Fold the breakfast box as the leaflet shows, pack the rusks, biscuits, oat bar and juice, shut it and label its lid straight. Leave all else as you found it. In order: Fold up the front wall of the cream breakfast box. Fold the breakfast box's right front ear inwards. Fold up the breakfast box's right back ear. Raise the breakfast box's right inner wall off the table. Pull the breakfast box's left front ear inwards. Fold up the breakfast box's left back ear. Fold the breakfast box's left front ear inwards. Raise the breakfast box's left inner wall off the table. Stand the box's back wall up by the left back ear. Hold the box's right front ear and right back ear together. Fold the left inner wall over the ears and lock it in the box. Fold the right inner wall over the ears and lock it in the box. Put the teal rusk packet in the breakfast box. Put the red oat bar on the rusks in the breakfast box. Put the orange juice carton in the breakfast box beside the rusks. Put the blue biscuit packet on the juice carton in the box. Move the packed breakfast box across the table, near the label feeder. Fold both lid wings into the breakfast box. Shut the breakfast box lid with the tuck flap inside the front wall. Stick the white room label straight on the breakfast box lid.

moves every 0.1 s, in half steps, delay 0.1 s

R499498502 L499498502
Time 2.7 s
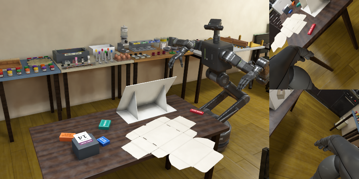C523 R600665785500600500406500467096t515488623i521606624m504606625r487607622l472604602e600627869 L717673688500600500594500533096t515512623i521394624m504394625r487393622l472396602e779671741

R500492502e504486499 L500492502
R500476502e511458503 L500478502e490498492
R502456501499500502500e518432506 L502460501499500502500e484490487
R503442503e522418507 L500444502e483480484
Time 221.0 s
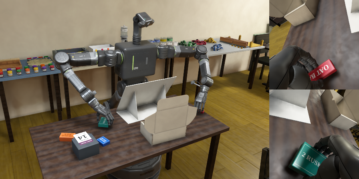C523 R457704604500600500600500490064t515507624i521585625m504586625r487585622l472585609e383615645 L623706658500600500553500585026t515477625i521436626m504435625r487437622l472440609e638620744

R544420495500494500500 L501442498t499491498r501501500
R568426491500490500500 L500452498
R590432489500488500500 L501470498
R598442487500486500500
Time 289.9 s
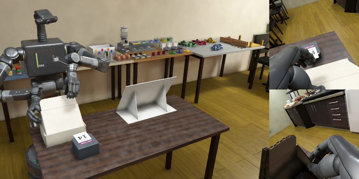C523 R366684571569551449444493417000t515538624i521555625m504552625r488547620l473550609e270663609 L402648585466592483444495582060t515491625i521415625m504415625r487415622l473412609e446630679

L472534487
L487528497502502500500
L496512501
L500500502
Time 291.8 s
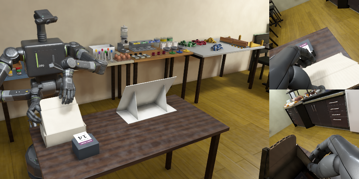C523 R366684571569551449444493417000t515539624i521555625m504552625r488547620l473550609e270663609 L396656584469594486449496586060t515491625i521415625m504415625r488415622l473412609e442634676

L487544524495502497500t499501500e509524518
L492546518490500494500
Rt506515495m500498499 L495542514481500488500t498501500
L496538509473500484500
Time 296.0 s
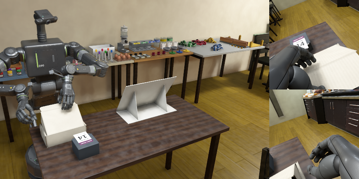C523 R361676557570566473474488404013t515533625i521561625m504561626r488561622l472563609e256646604 L394668588469594486450496586061t515491624i521415625m504415625r488415622l473412609e443639679

R544502456503464520500e533464475
R553508466503466520500e546466472
R561510474501466520500 Lt499497500
R567516481501466518500
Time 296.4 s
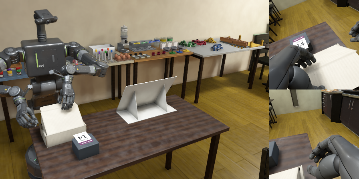C523 R368676548566575491499488401013t515533625i521561625m504561626r488561622l472563609e261639600 L394668588469594486450496586061t515491624i521415625m504415625r488415622l473412609e443639679

R572518484502466518500
R575520485503466520500 Lt499498500
R575518487501466520500
R575518487501466520500
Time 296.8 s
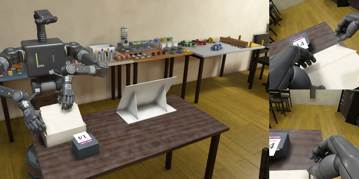C523 R382681545556583507524492403013t515533625i521561625m504561626r488561622l472563609e276634595 L394668588469594486450496586060t515491624i521415625m504415625r488415622l473412609e443639679

R573520488501466520500
R567518487501468518500
R560516491502472516500
R536508495501484510500
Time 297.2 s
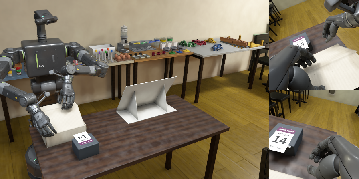C523 R396685542541589519546497411013t515533625i521561625m504561626r488561622l472563609e297632594 L394668588469594486449496586060t515491624i521415625m504415625r488415622l473412609e443639679

R515502500
R498498500498500500500
Lt499499500
hold
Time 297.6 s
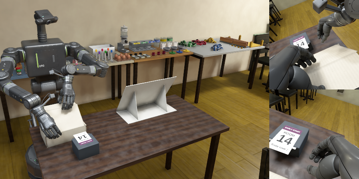C523 R400687542536591522552500415013t515533625i521561625m504561626r488561622l472563609e306633596 L394668588469594486449496586060t515490624i521415625m504415625r488415622l473412609e443639679

hold
hold
R506510515
R511524528
R515532535
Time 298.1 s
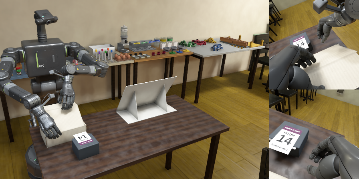C523 R401687542536591522552500415013t515533625i521561625m504561626r488561622l472563609e305633596 L394668588469594486449496586060t515491624i521415625m504415625r488415622l473412609e443639679

R513530534e503508503 Lt499500500
R505526530e498504500
R498522525
R493512514
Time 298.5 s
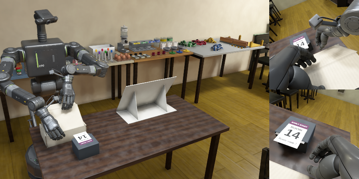C523 R403694548536591522552500415013t515533625i521561625m504561626r488561622l472563609e305635596 L394668588469594486450496586060t515491624i521415625m504415625r488415622l473412609e443639679

hold
hold
hold
Rt499497500 L497506505488500493500
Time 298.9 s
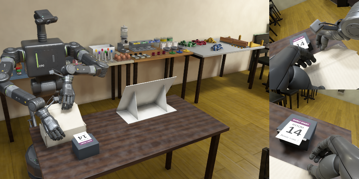C523 R403695550536591522552500415010t516535624i521561625m504561626r488561622l472563609e304635596 L394668589469594486450496586061t515492624i521415625m504415625r488415622l473412609e443639679

Rt499496500 L494514510476498486500
L491522515468496481500t500498500
Rt499495501 L491522515466496482500
Rt499494502 L494524510466498480500t500497500e502534522
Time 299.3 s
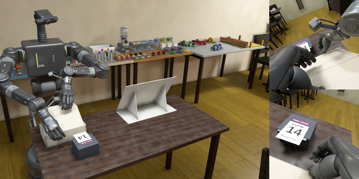C523 R403695550536591522552500415010t516535623i521561625m504561626r488561622l472563609e304635596 L393670590477593472449513585062t515492624i521415625m504415625r488415622l473412609e444643682

L498524500466498480500e499532521
Rt499494502 L504526493471500483500
Rt499494501 L509528485478500487500t500497500
L515526480
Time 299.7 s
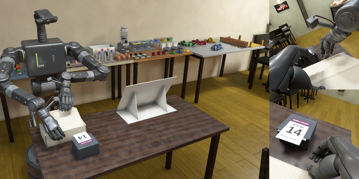C523 R403695550536591522552500415012t515534625i521561625m504561626r488561622l472563609e304635596 L394675589488588453451536580062t515492624i521415625m504415625r488415622l473412609e444649686

L515524478498500499500t499497500
Rt499494501 L511516485t499497500
hold
hold
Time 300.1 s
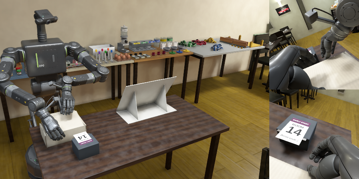C523 R403695550536591522552500415012t515534624i521561625m504561626r488561622l472563609e304635596 L396679585489587452452538579065t515495624i521415625m504415625r488415622l473412609e443652686

Lt499492500
Rt499494501 Lt499491500
L500492502500500502500t499498501i500493500m500493500r500493500l500495498
L499480504505500503500t499505501i500488500m500488500r500487500l500491497
Rt499494501 L500466508510502506500t500510500i500487500m500484500r500487500l500488495
L499456513515502509500t500518497i500486499m500485500r500489500l500489495
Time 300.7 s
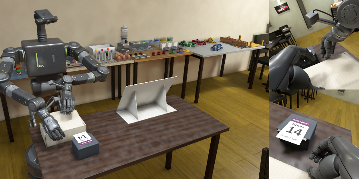C523 R403696550536591522552500415016t514530625i521561625m504561626r488561622l472563609e304635596 L396677586488588454451535580075t514497625i521406626m504406625r487405622l472405607e444651686

Rt500502500 L498450517520500514500t500518496r500492500l499493496e513456486
Rt501504499 L497448519527500516500t500515495i500495499r500493500l499495497
Rt501504499 L495448522529500517500
L493452522532500519500t500499501
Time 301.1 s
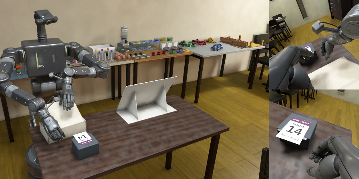C523 R402696550536591522552500415015t515531625i521561625m504561626r488561622l472563609e304635596 L395668589479592468449518584096t515516621i521394624m504394625r487394622l473399604e446643684

Rt500501500 L494464518526500514500t500495503
Rt500501500 L497480511
hold
L500498502500500500500
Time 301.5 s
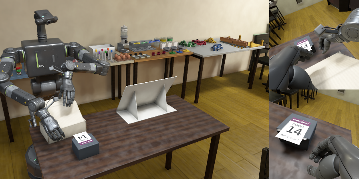C523 R402696550536591522552500415013t515533624i521561625m504561626r488561622l472563609e304635596 L394663592472594481449502586096t515513623i521394624m504394625r487393622l473399604e446637681

hold
R499496504 L499496504
R499496513500496500500 L491488521496492499500
R498496523500494500500 L483478537493484496500
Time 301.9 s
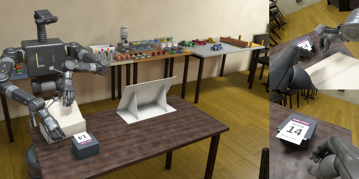C523 R403696550536591522552500415013t515533624i521561625m504561626r488561622l472563609e304635596 L394662593472594481448502586096t515512623i521394624m504394625r487393622l473399604e446637681

R498498533500492500500 L471476549490484494500
R499498537500492500500 L466484546495490495500e497496495
R499498535500492500500 L470506535500496500500e495502497
R499496529500492500500 L478524520507500504500e496510499
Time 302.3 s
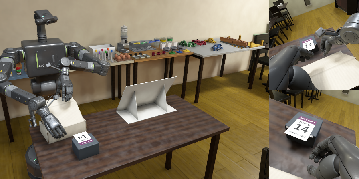C523 R402695556535591524557500418013t515533624i521561625m504561626r488561622l472563609e301635596 L389659601477594474441508580096t515512623i521394624m504394625r487393622l473399604e446637681

R499498521 L489540507512500507500e494518500
R501498510 L496542499513500509500e494520501
L500526498508500506500
L498510500
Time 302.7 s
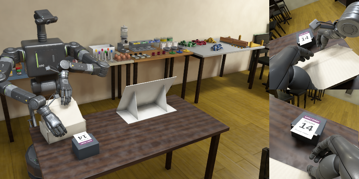C523 R402695559534591525559500419013t515533624i521561625m504561626r488561622l472563609e299635595 L387667602472594480440499580096t515512623i521394624m504394625r487393622l473399604e445640681

hold
hold
hold
L505502495503500503500
L508508490505500505500
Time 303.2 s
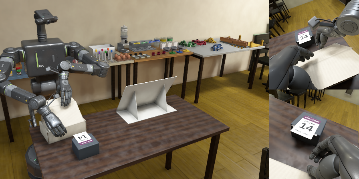C523 R402695559534591525559500419013t515533624i521561625m504561626r488561622l472563609e299635595 L387667602472594481441498580096t515512623i521394624m504394625r487393622l473399604e445640681

L505516495495500497500
L500524502482498486500
L497528505472498478500
L500528502469500477500
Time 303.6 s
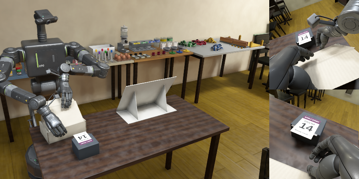C523 R402695559534591525559500419013t515533624i521561625m504561626r488561622l472563609e300635595 L388671601475594476440505580096t515513623i521394624m504394625r487393622l473399604e445642682

L503526497472500480500
L508526492480500485500e501516510
L511524487484500487500t500497501
Rt500497501 L514522482487500489500
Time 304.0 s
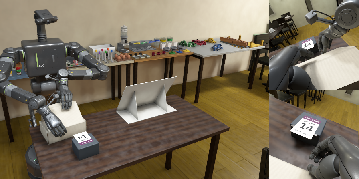C523 R402695559534591525559500419010t515536624i521561625m504561626r488561622l472563609e300635595 L389676599487591460442525578096t515516622i521394624m504394625r487393622l473399604e444647685

Rt501495501 L515520480490500492500t501494502
L517518477490498494500
Rt501492502 L519512477488498493500t501492503
Rt501491502 L519508477485498489500t501492503
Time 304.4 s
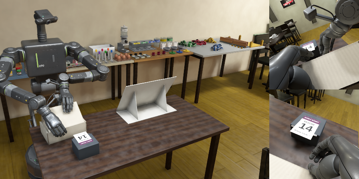C523 R402695559534591525559500419008t515537623i521561625m504561626r488561622l472563609e300635595 L392680595491589454444534576096t515515622i521394624m504394625r487393622l473399604e444649686

Rt501491502 L519504479480500485500
Rt501491502 L517500479477500483500t501493502
Rt501491502 L511498487482500488500l500498499
Rt501491502 Le499500496
